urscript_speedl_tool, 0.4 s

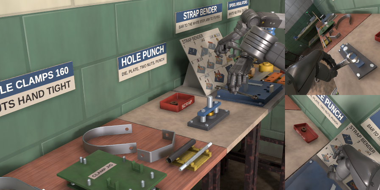R 396 413 1699, 0 100 0, -92 0 38, 13, tips 17 27 106, 17 67 108, 6 44 74, -9 40 66, -21 39 59. L 364 473 1383, -4 100 -4, 68 5 74, 12, tips 15 -30 124, 23 -57 124, 6 -58 125, -10 -43 56, -22 -42 51. Base. Camera 606, -1 33 95, 100 4 0

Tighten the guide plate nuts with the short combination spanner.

speedl(in_tool([0.000, -0.001, 0.000, 0.00, 0.00, 0.00]), a=5) # right
rq_move(222) # right
set_thumb([0.000, 0.000, 0.000]) # right
set_index([0.000, 0.000, 0.000]) # right
set_middle([0.000, 0.000, 0.000]) # right
set_ring([0.000, 0.000, 0.000]) # right
set_little([0.000, 0.000, 0.000]) # right
speedl(in_tool([-0.029, 0.062, 0.042, 0.01, -0.03, -0.52]), a=5) # left
rq_move(255) # left
set_thumb([0.003, 0.003, 0.002]) # left
set_index([0.000, 0.000, 0.000]) # left
set_middle([0.000, 0.000, 0.000]) # left
set_ring([0.000, 0.000, 0.000]) # left
set_little([0.000, 0.000, 0.000]) # left
set_base([0.000, 0.000, 0.000])
